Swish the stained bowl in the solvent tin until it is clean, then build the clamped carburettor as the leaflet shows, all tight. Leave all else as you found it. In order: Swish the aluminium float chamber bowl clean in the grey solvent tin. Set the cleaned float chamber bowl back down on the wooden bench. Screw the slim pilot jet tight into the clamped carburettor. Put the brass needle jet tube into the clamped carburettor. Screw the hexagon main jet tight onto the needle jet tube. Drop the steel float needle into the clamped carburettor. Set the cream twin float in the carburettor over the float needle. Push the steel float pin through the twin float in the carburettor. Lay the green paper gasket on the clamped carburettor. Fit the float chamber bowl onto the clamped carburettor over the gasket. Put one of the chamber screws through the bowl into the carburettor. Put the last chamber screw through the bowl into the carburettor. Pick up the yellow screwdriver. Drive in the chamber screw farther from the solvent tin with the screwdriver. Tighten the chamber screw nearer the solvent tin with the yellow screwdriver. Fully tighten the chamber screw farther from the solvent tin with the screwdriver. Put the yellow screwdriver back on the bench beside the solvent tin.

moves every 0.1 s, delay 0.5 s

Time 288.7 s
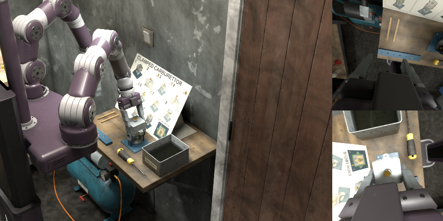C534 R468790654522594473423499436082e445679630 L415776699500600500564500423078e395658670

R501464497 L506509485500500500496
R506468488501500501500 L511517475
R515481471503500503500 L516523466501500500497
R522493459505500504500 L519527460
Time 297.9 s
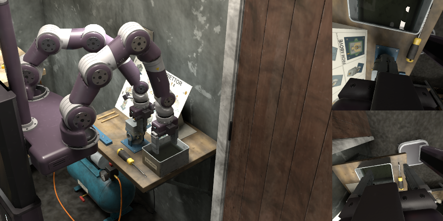C534 R501775594500600500423500436083e476654582 L476792645500600500423500436008e433680640

L499499500
hold
hold
hold
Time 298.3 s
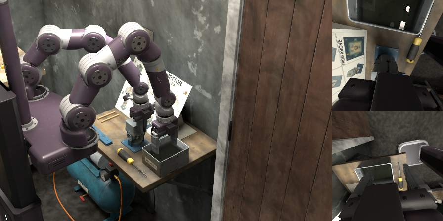C534 R501775594500600500423500436083e476654582 L476793646500600500423500436008e433681640

hold
hold
L498499500500500500507
hold
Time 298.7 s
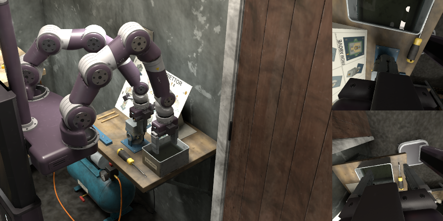C534 R501775594500600500423500436083e476654582 L476793646500600500423500436008e433681640

hold
hold
L499494500
L499484500
